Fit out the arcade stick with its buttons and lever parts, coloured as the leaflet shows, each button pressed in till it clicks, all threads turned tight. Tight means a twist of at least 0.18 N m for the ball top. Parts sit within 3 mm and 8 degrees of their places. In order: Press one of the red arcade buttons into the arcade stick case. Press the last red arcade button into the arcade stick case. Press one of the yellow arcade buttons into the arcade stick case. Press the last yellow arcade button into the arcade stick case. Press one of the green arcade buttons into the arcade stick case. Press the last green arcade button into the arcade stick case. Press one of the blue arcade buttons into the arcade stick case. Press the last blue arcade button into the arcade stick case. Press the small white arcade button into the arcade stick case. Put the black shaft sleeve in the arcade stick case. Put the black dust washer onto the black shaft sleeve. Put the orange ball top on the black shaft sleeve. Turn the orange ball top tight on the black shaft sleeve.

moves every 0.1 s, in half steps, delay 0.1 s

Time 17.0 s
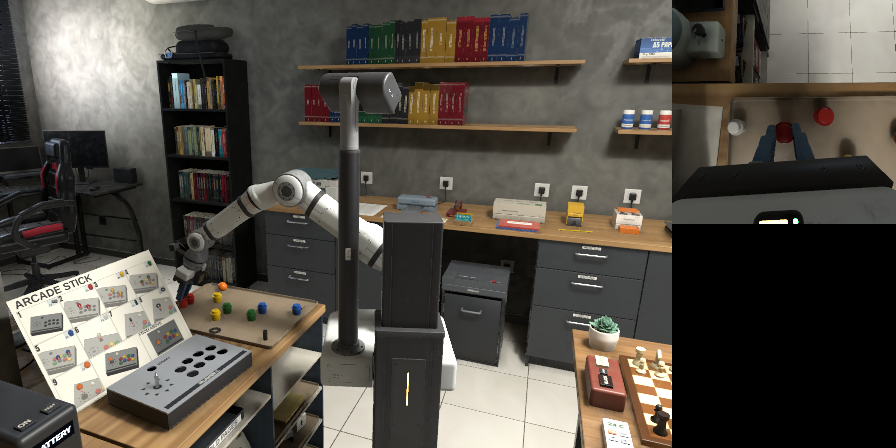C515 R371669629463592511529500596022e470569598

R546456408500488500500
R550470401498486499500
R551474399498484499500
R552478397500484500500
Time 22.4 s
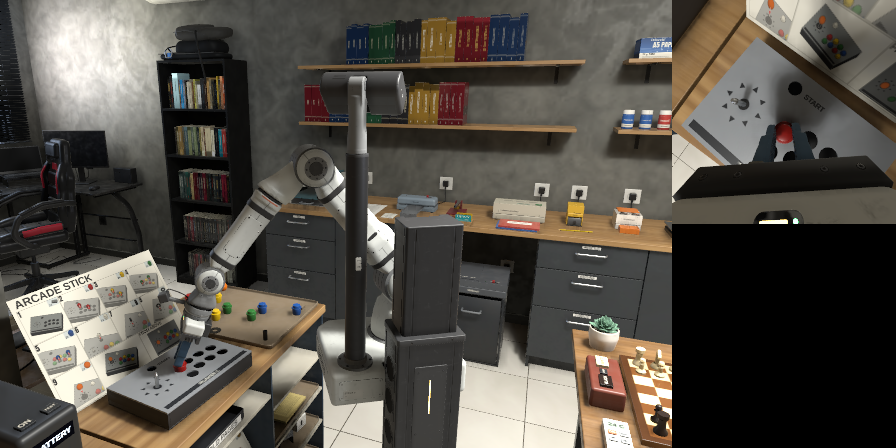C515 R402667524463592489472500596022e486546548

R496522501
R496520501
R496512501500500500500
R497500501
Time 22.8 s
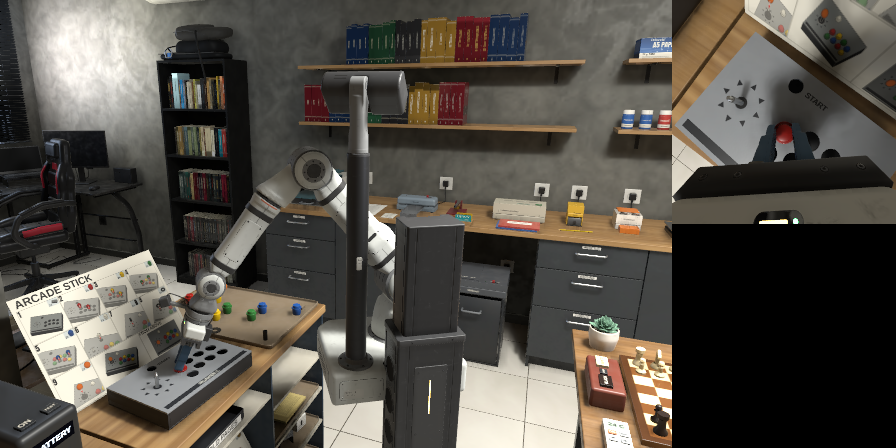C515 R402669524463592489472500596022e484547548

R499494502
hold
hold
R499494502500500500510
R499494502500500500507
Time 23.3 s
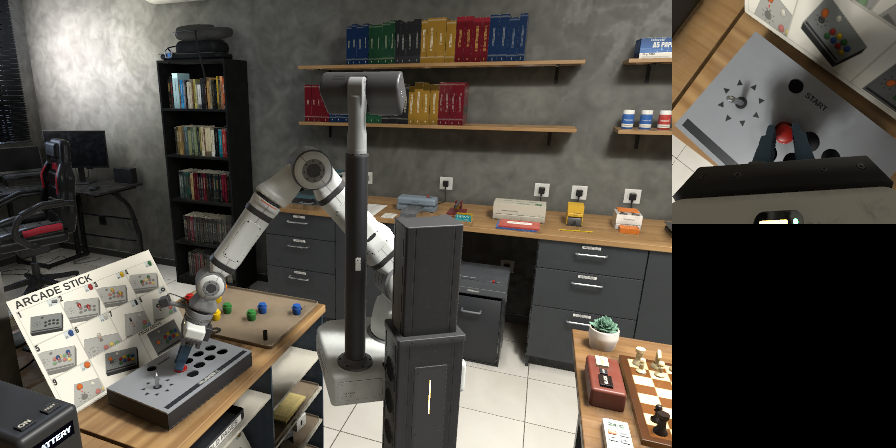C515 R402669524463592489471500596022e485547548

hold
hold
R500496500
R499482502
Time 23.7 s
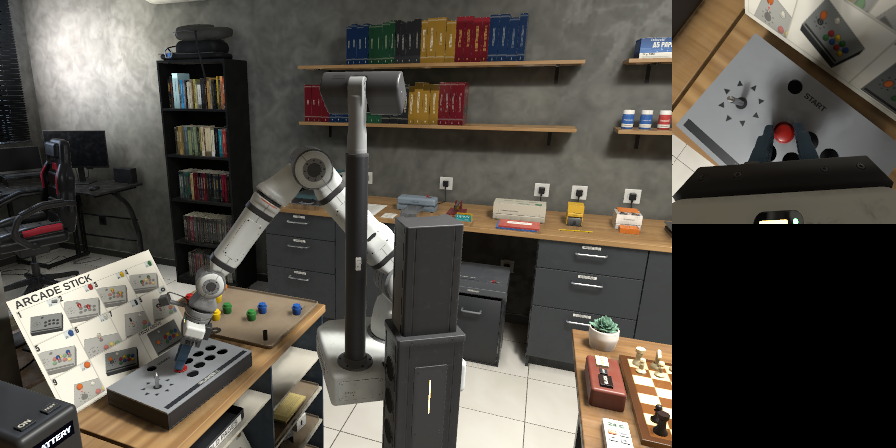C515 R402669524463592489471500596029e485547548

R499466510500502500509
R496460543500510500500
R492468580500516500500
R489482608500520500500
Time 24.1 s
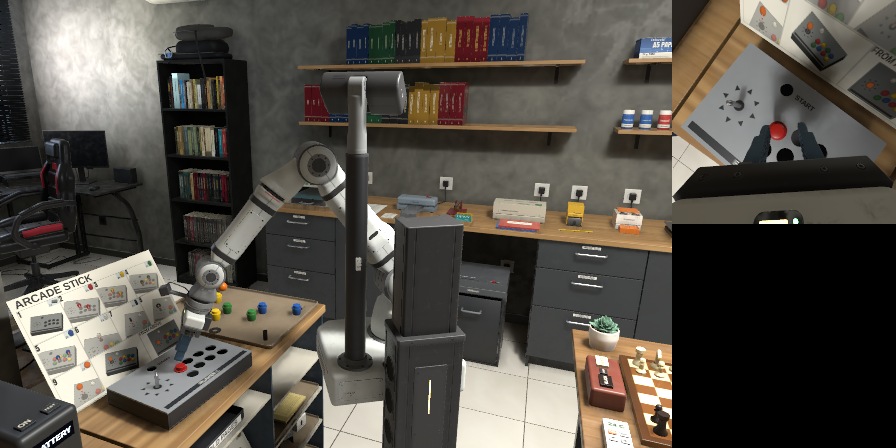C515 R402663527462592490474500597038e488544550

R488492616500522500500
R487500618501524498500
R487504618501524498500
R483506619502524501500
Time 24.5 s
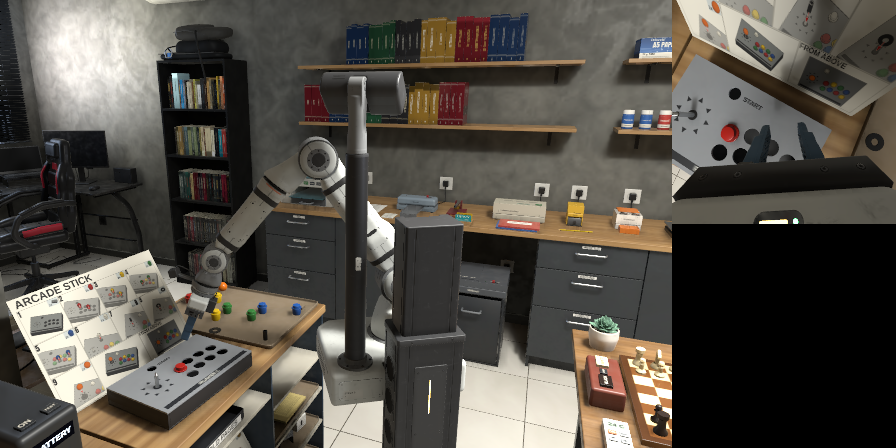C515 R400661552462592496490500600038e489542559

R481504618502524501500
R477504617500524500500
R475504616501522498500
R474504616501522498500
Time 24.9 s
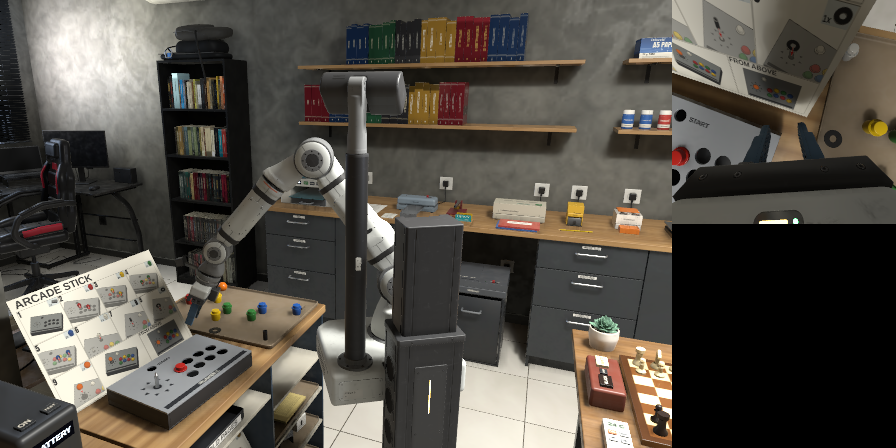C515 R396662575462592502507500600038e486544568

R470504614502522501500
R466504613502520501500
R464504612500518500500
R462504612500518500500
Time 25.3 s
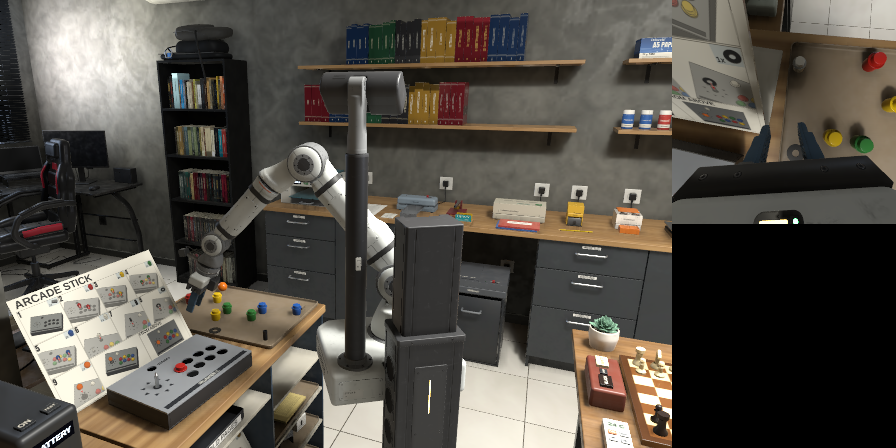C515 R390663598463593508521500598038e482548577

R460504611500518500500
R457504608503516499500
R453504607502516501500
R453504607500516500500
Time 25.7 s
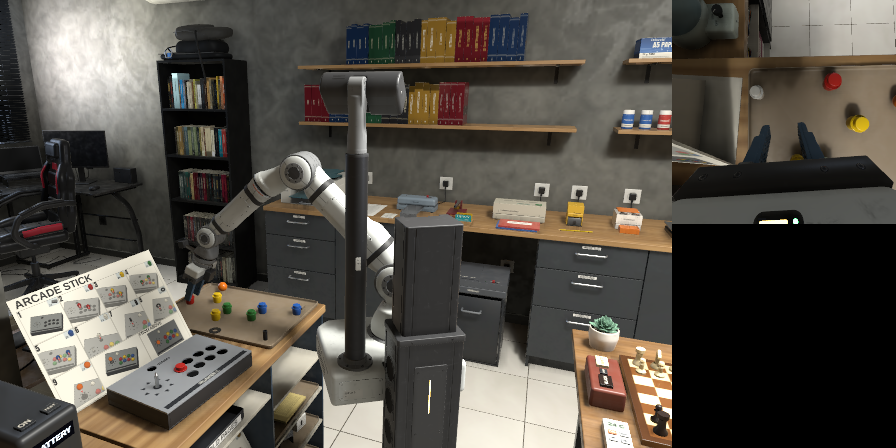C515 R383664620465593512532500595038e476555587

R454506605500514500500
R455512601500512500500
R460520592500512500500
R471526568
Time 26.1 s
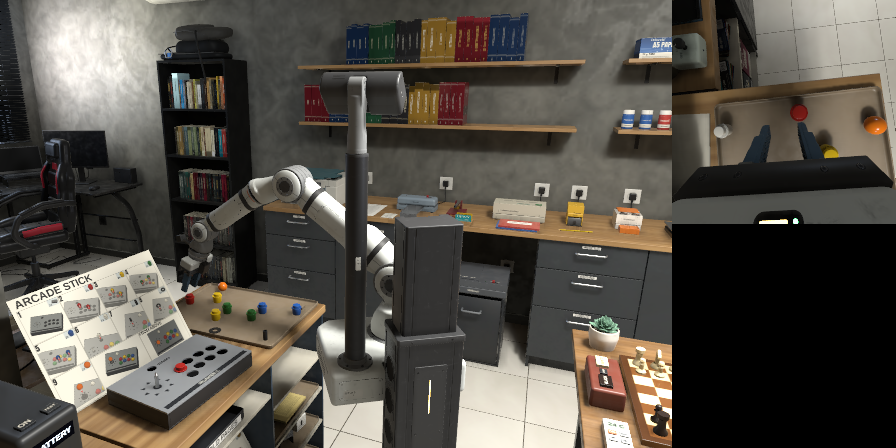C515 R374666641467593515541500591038e469566597

R482528540502504501500
R493520515
hold
hold
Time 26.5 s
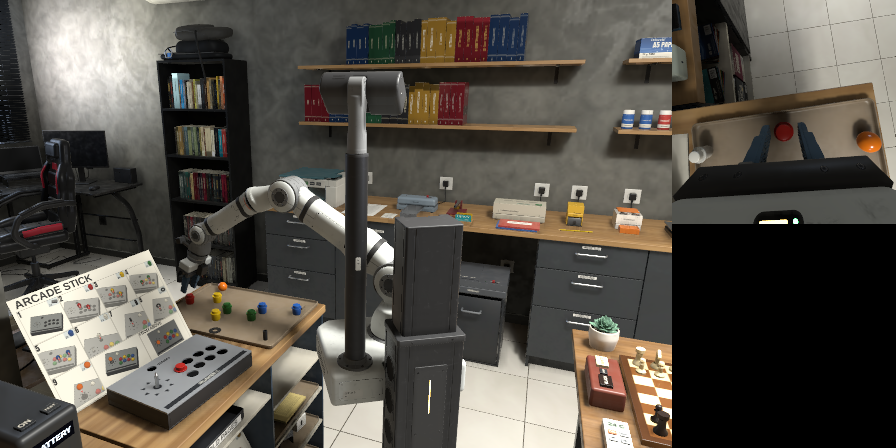C515 R371671648467593516543500590038e465575603

R500498500
hold
R500504500
R499516497
R499524496
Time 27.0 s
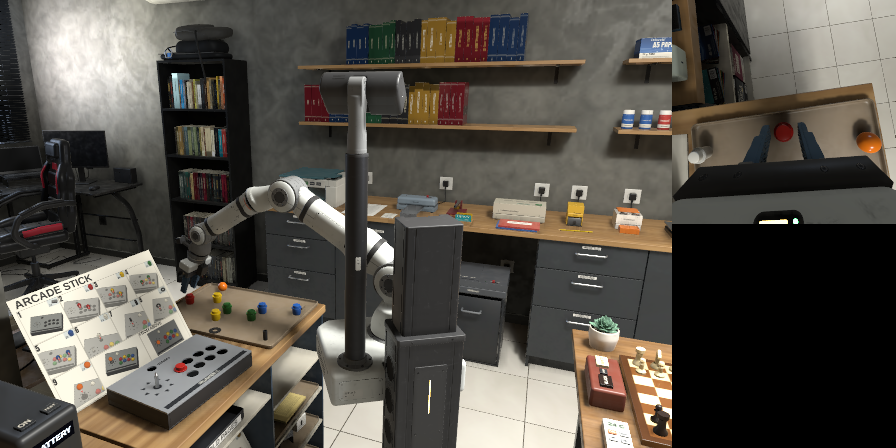C515 R371671648467593516543500590038e465575603

R501524498
R501514498
hold
R500502500
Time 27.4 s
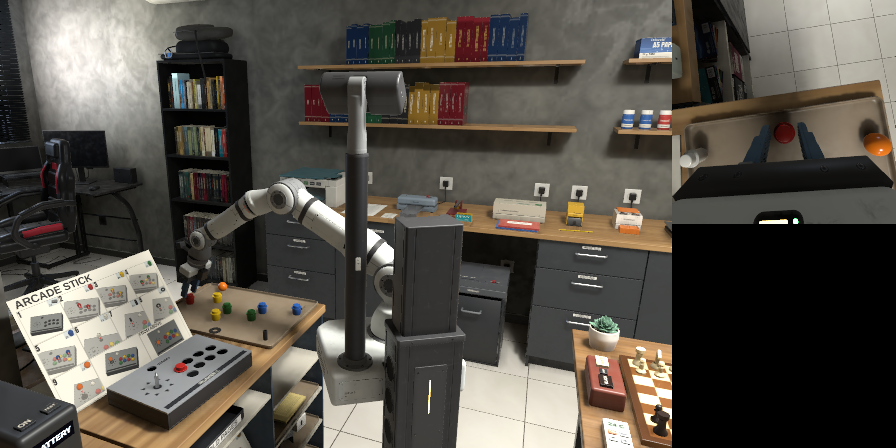C515 R371675648467593516543500590038e464577603

R502500501500502500462
hold
hold
hold
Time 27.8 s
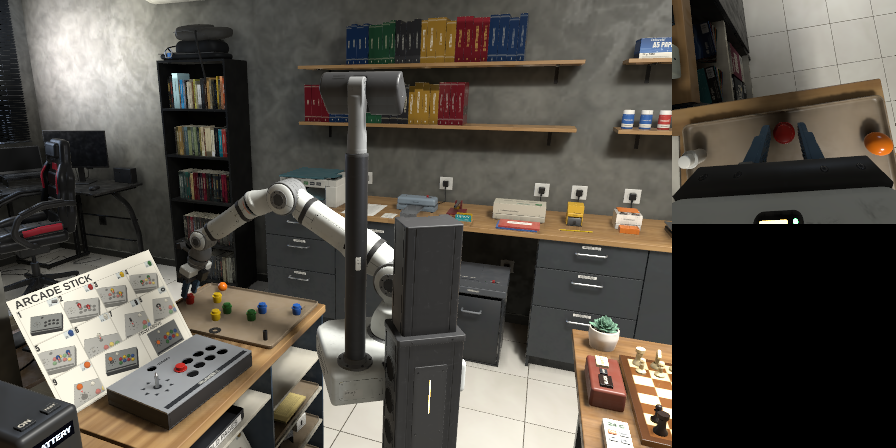C515 R371675648467593517544500590034e464577603

R500500500
hold
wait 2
R502484494
R505466485500498500500
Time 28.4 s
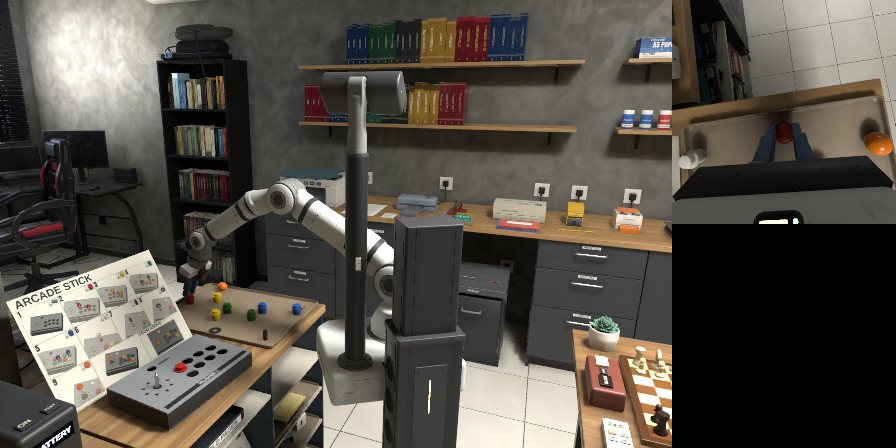C515 R371675648467593517544500590022e464577603

R519456458500494500500
R533460429500490500500
R543470405500488500500
R544478395500488500500
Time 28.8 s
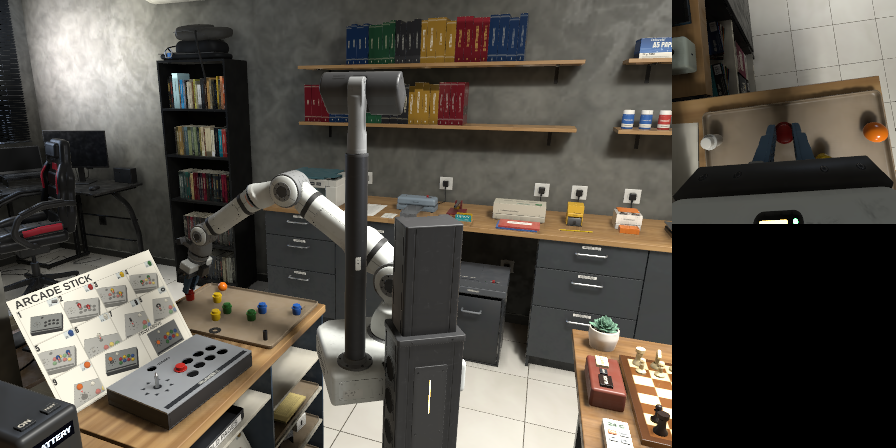C515 R374668640466593515541500591022e468569598

R547486393498486499500
R547488393498486499500
R547488393501484498500
R547488391501484498500
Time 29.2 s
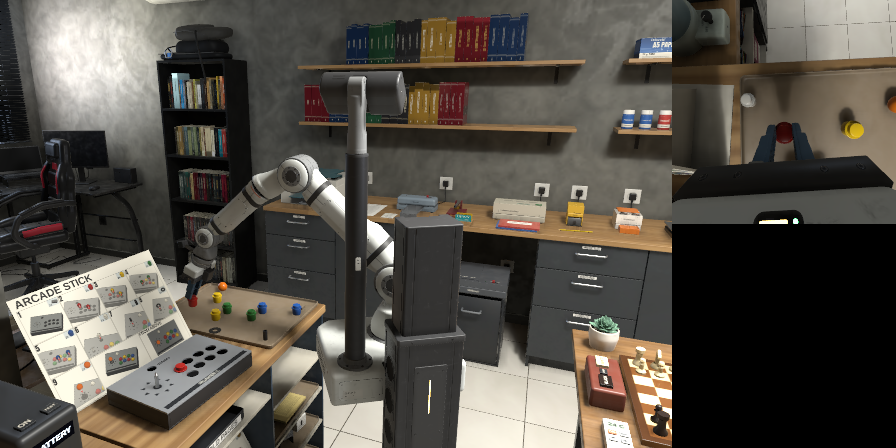C515 R383665619465593512532500595022e475556588

R547490391499482497500
R549490394498482499500
R547490393498482499500
R547488391500482500500
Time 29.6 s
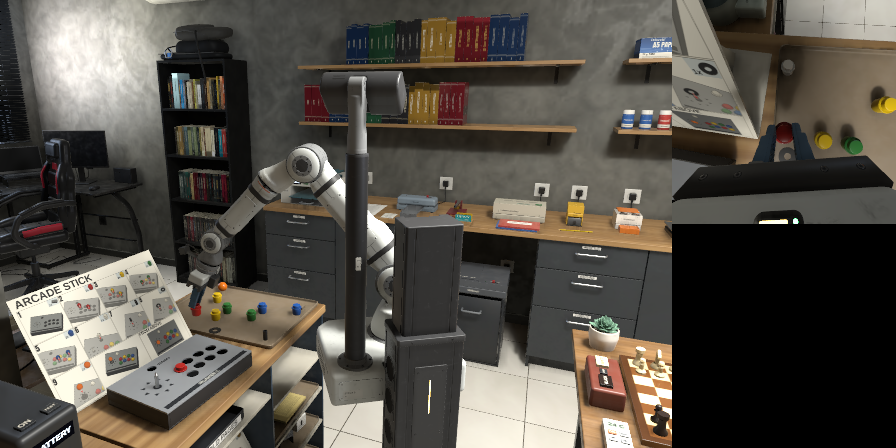C515 R391663600464593509522499597022e482548578

R547488391500480500500
R547488391500478500500
R547490393499478497500
R547490391499478497500
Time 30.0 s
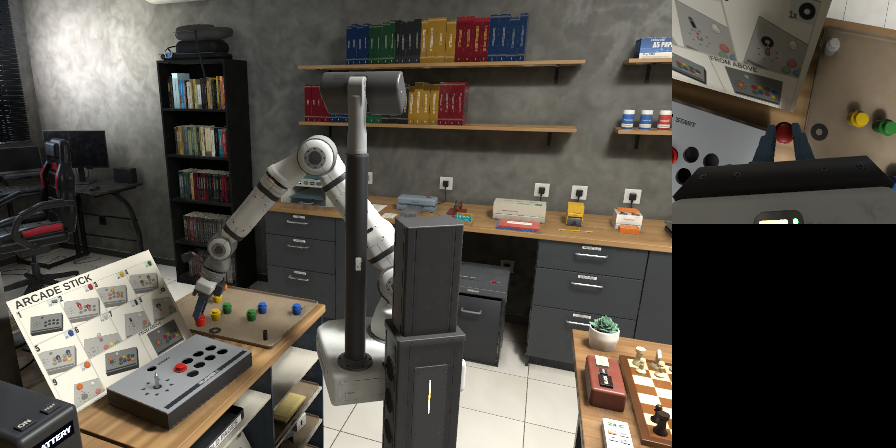C515 R401661576463593504508499600022e490542569

R547490391498478499500
R547490391498476499500
R546494395498476499500
R543498403498476499500
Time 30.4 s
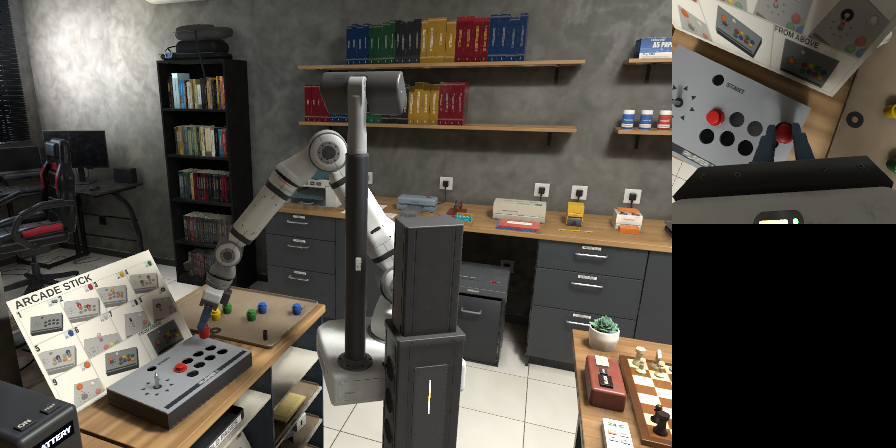C515 R410659554464593498492499600022e496538561

R534508425500482500500
R520514452500488500500
R510514478
R503504492
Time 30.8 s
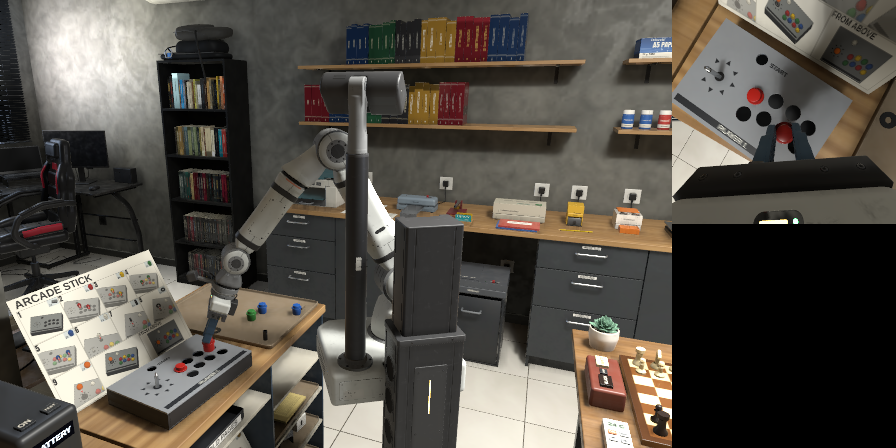C515 R417660539464593493479499598022e499537556

hold
hold
hold
hold
R500508500501500498500
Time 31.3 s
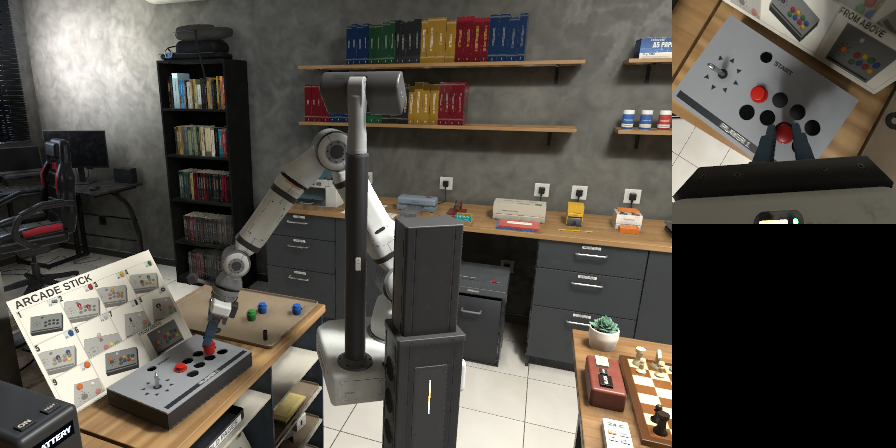C515 R417660538464593493479500598022e499537556

R498518499501500496500
R498524499
R498526499
R500528500
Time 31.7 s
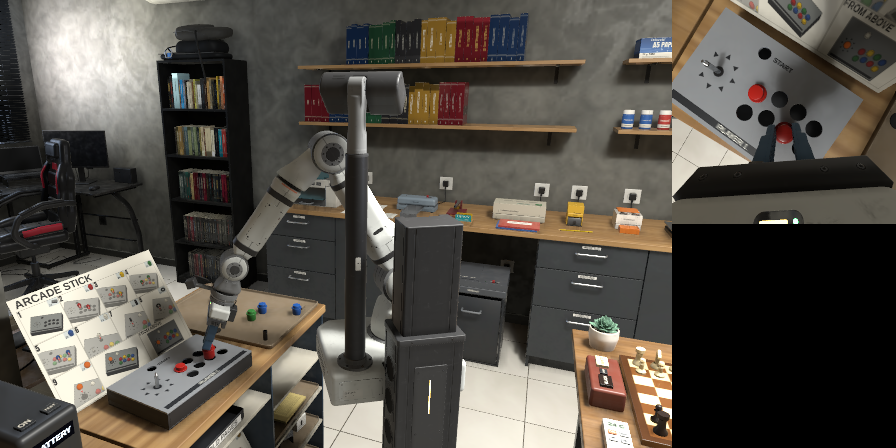C515 R417663538466594493479499598022e497538555

R500530500
R499532502
R497528501
R496520501
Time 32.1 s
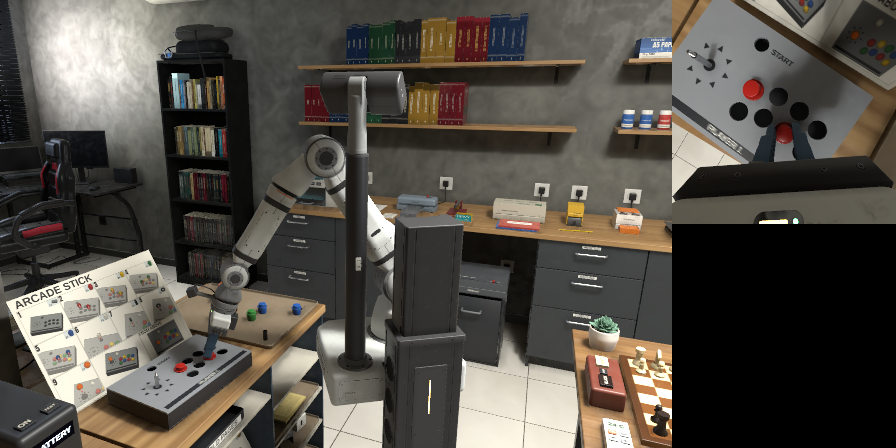C515 R417669538466594493479500598022e493541554

hold
R496508501
R497498501
R497494501
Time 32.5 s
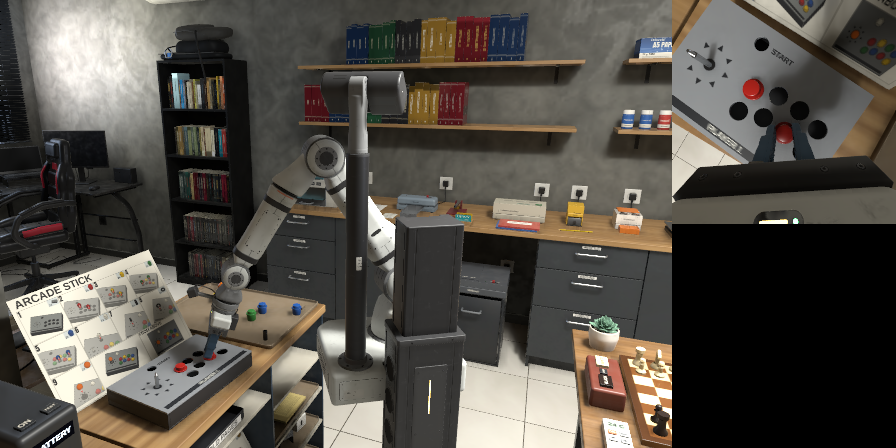C515 R417669538466594493479500598022e492541554

hold
hold
R497494501500500500510
R497494501500500500506
hold
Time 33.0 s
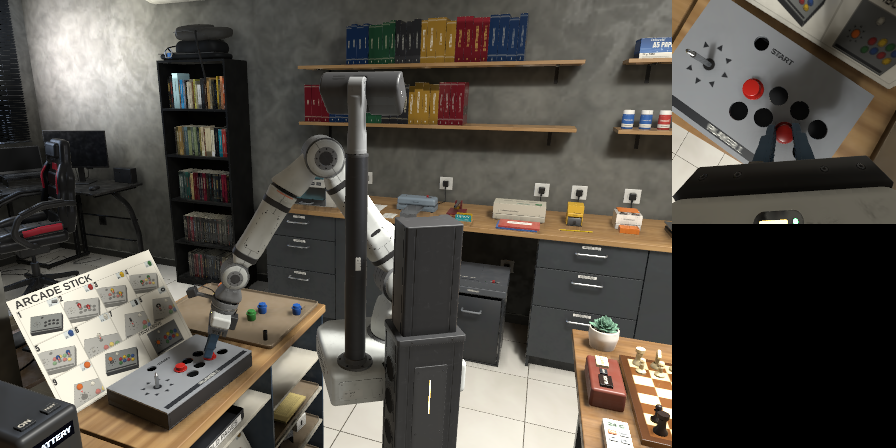C515 R417669538467594493479500598024e492541554

hold
R500498500
R499482502
R499466510500502500509
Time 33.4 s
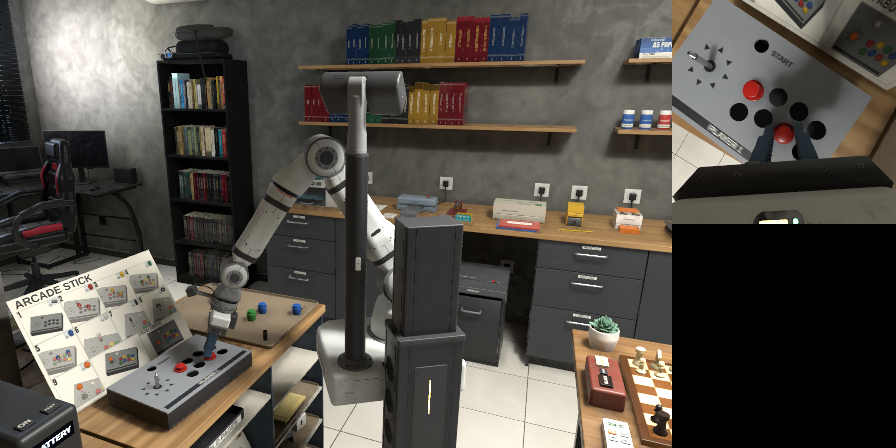C515 R417668538466594493479500598028e493540554

R492462542500508500500
R485470575500516500500
R476484602500522500500
R475494610500526500500
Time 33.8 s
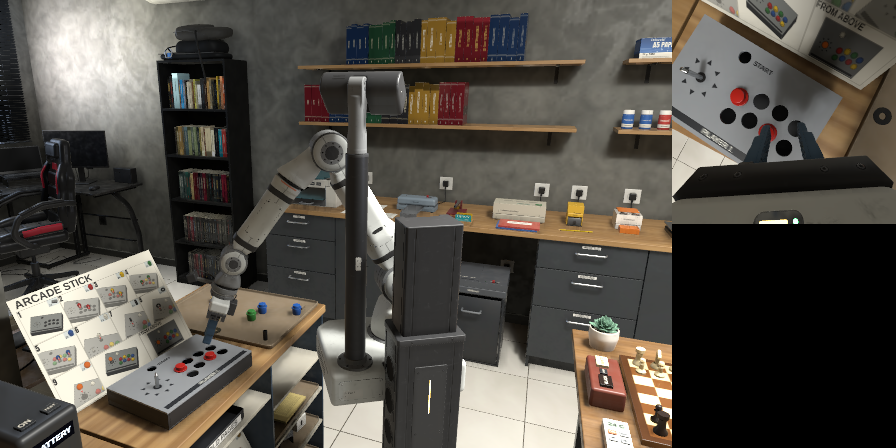C515 R415662545466594495484500599037e497538558

R476504614500526500500
R474506614502526501500
R474506614502524501500
R474506614502524501500
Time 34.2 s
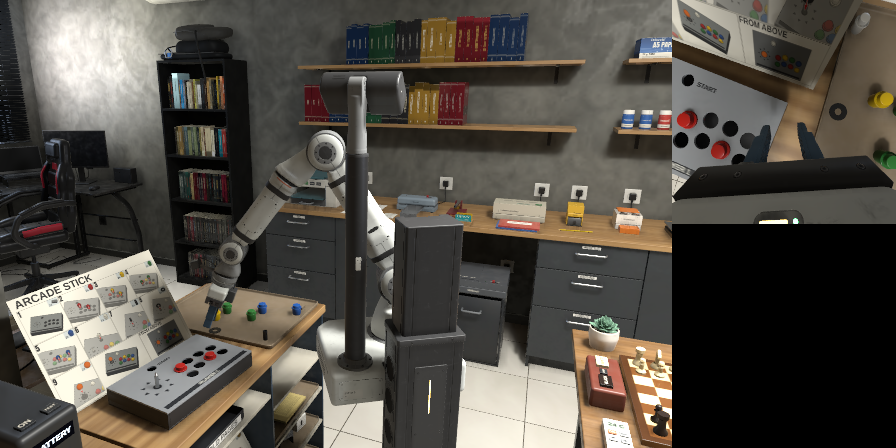C515 R410662570466594501504500600037e494539566

R476508614500524500500
R476508614500524500500
R477508612502522501500
R475510612502522501500
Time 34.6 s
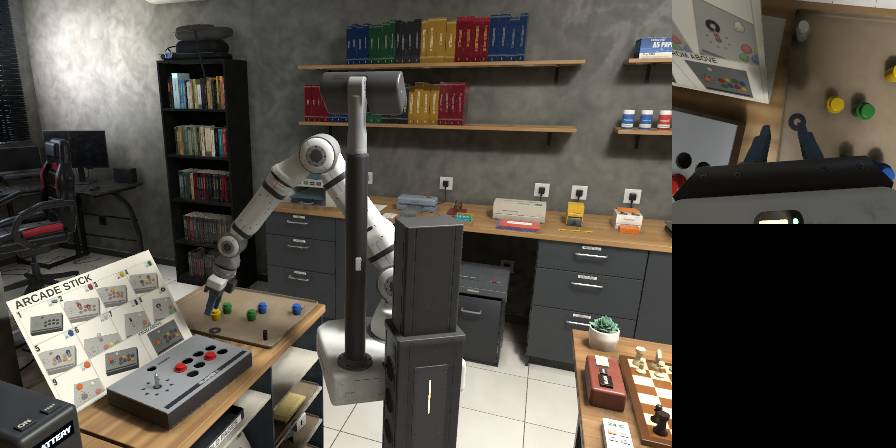C515 R406664593466594507520500598037e490542575

R477516606502520501500
R479522599500518500500
R487528570500512500500
R493530540502508501500
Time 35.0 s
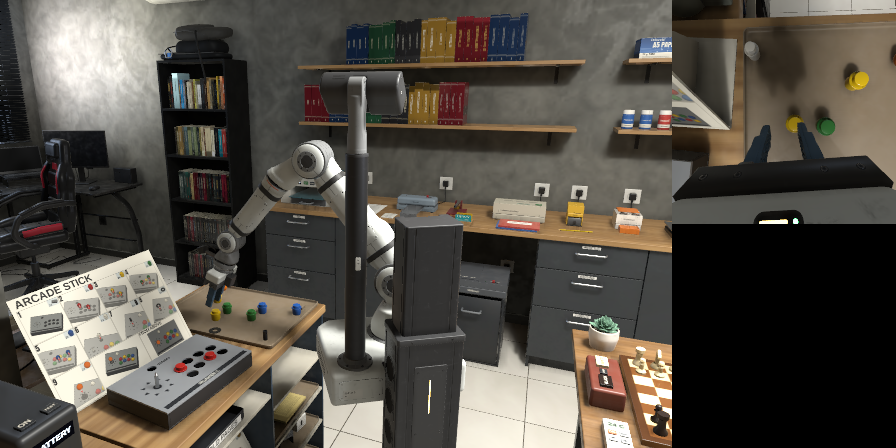C515 R402667613468594511532500595037e485547584

R497520514
hold
R499500502
hold
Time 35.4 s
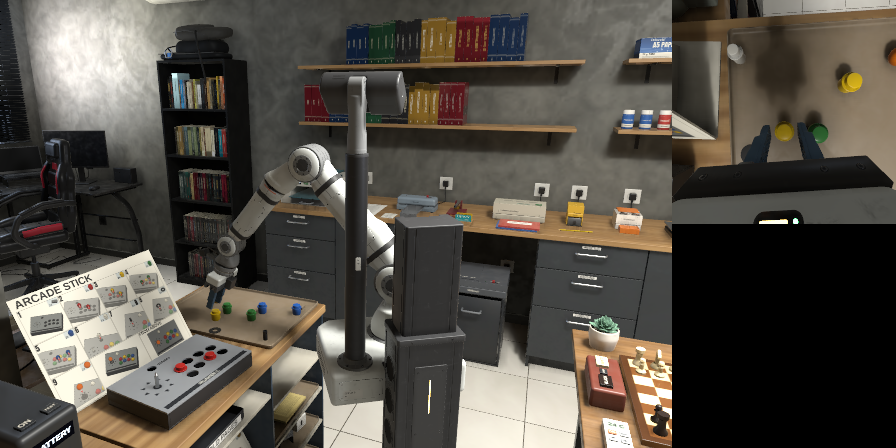C515 R401670617468594513534499594037e482550587

hold
R500510500
R501522498498500499500
R501528498
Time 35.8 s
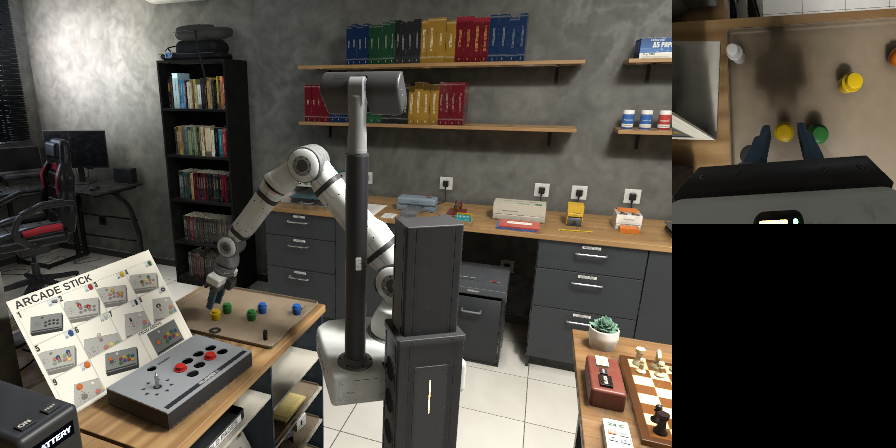C515 R401672617467594513534499594037e482550587

R500520500
R500510500
hold
hold
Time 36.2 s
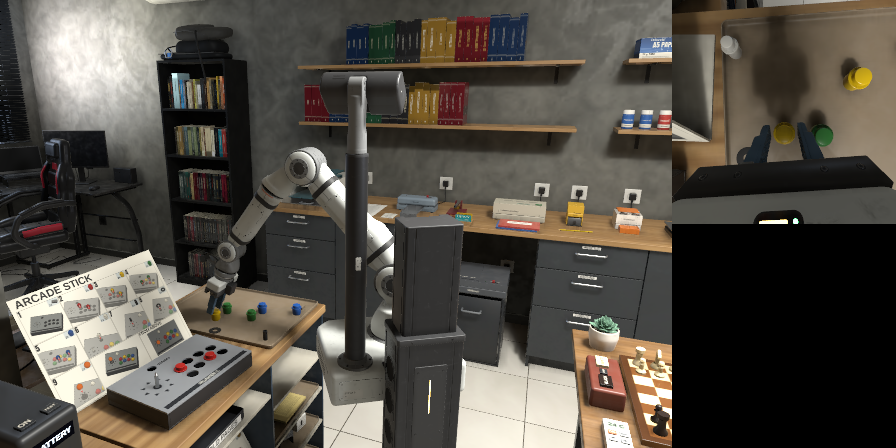C515 R401675616468594512534500594037e480552588

R500500500500500500462
hold
hold
hold
hold
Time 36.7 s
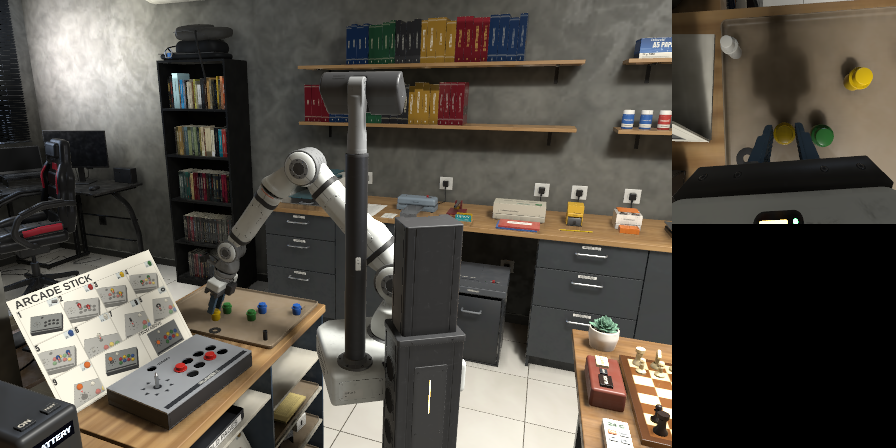C515 R401676616468594512534500594026e479552588

hold
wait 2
R501480498
R501460492500498500500
R502442463500492500500
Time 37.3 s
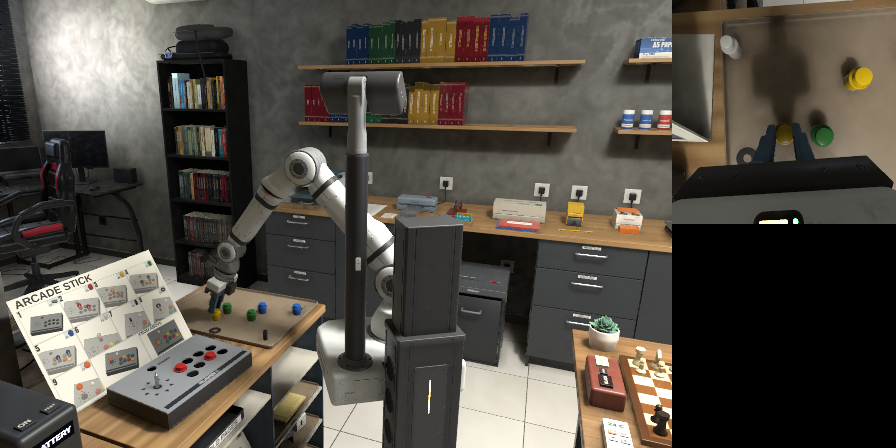C515 R401675616468594512534500594022e480552588

R502442431500488500500
R503452404500482500500
R506468390500480500500
R506480384500478500500
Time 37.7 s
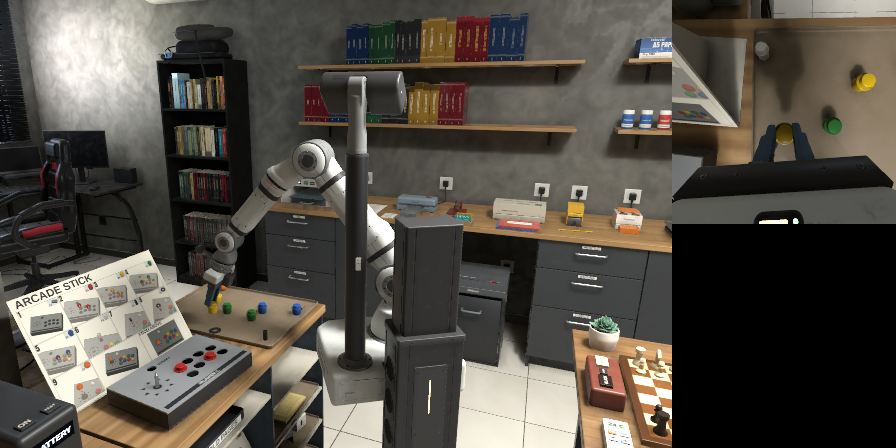C515 R401664605467594510527500596022e486545581

R505488379500476500500
R505490379498476499500
R505492379498476499500
R505490379498476499500
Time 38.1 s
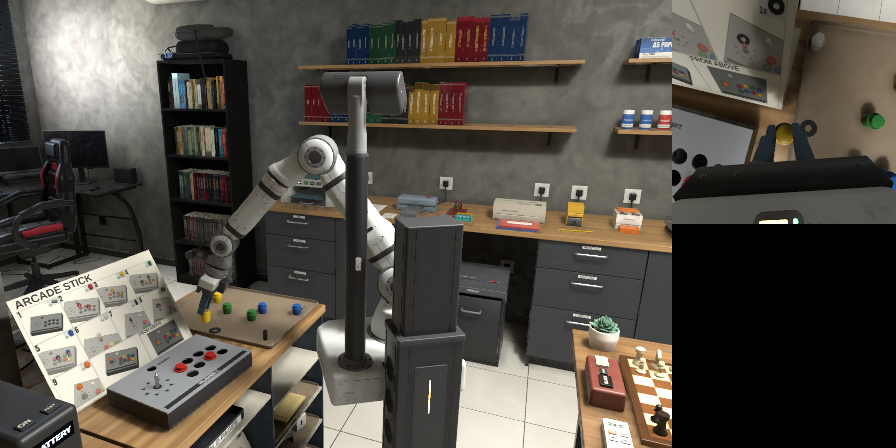C515 R402661581466594505512499599022e489542571

R507490380500474500500
R507490380498474499500
R506492382498476499500
R506496384498476499500
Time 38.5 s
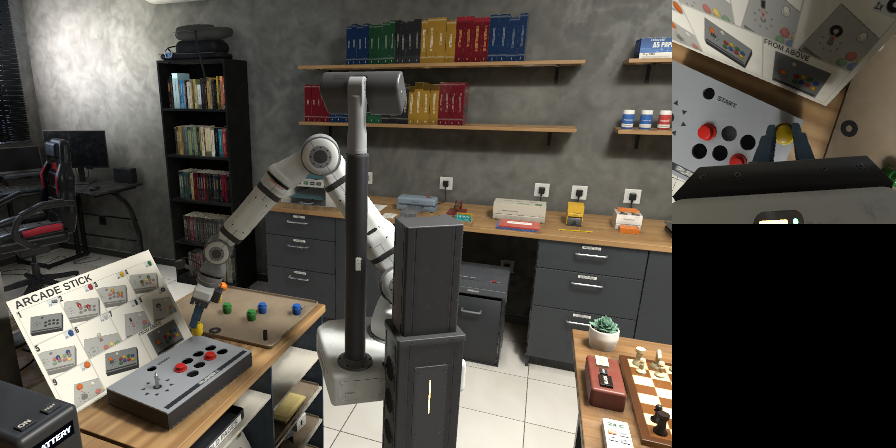C515 R403659558466594499494499600022e491541562

R505500392500478500500
R504508419500484500500
R503514448498490499500
R501512477498494499500
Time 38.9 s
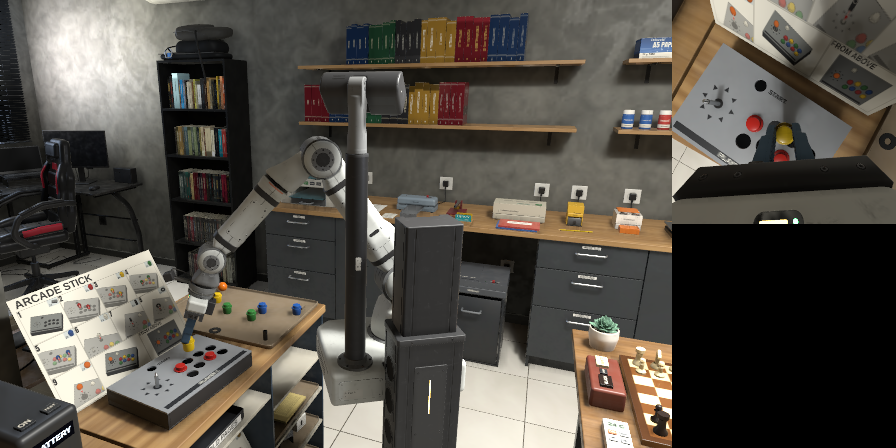C515 R403659538466594494481499598022e491542554

R501506492
hold
R500500500
hold
R500504500
R499512502
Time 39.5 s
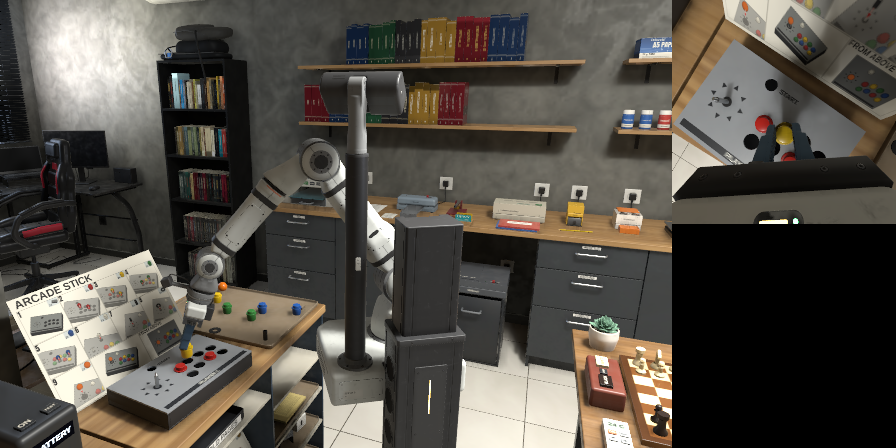C515 R403661534467594492478500597022e489543553

R499520502
R499524502
R500526500
R500528500
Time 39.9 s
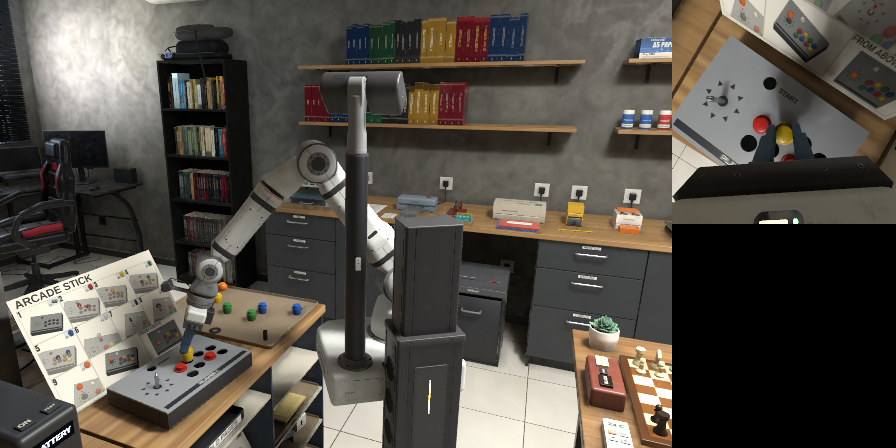C515 R403664534467594492478500597022e487544553

R500530500
R498530499
R498524499
R498518499
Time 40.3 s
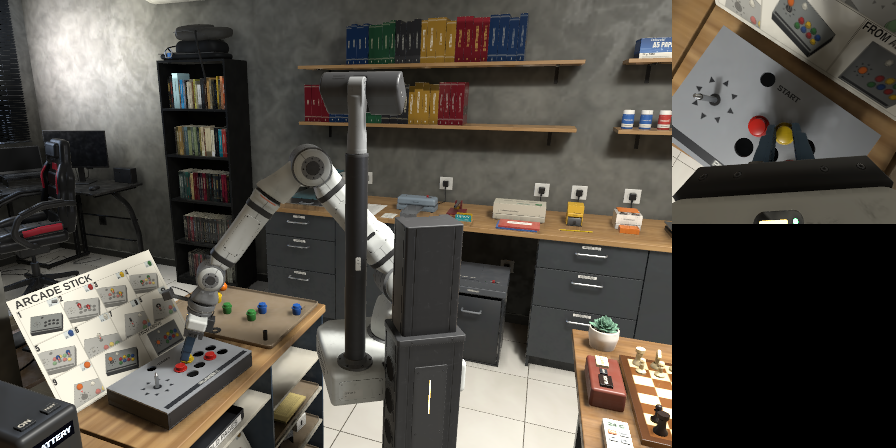C515 R403669534467594492478500597022e484546552

R497512501501502498500
R499500502
R501494503
R501492503500500500500
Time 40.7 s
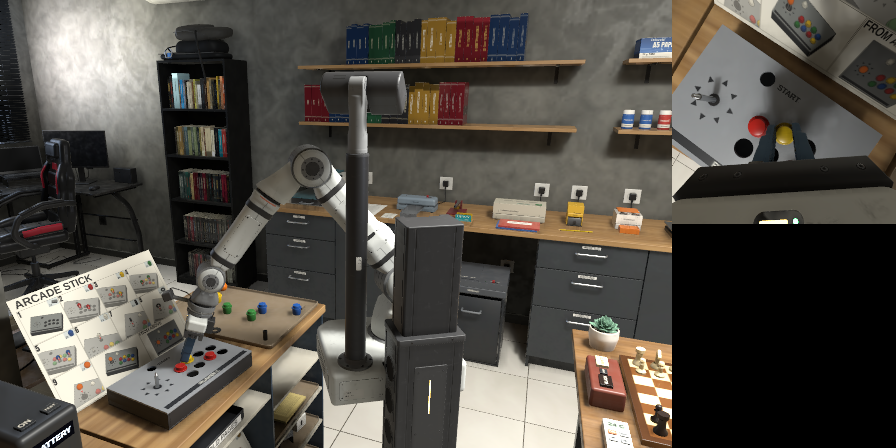C515 R403670534467594493478500598022e484547552

hold
hold
R501492503500500500510
R501492503500500500506
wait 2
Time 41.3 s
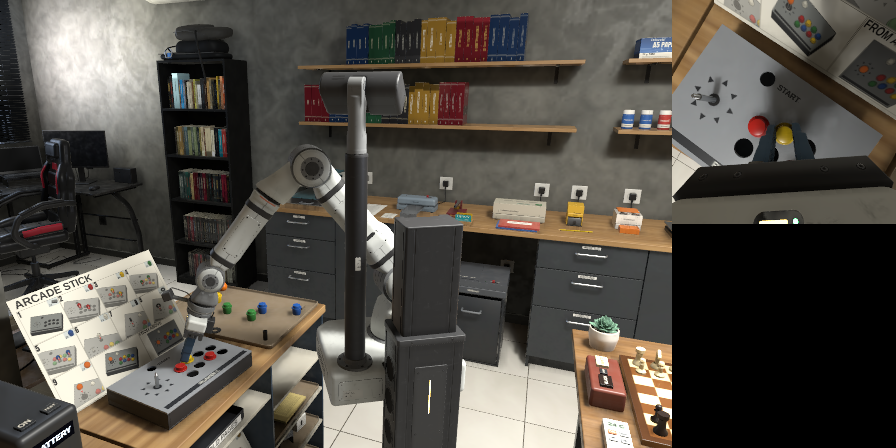C515 R403670534467594493478500598022e484546552

R500494500
R499482502
R499466510500502500509
R496460543500508500500
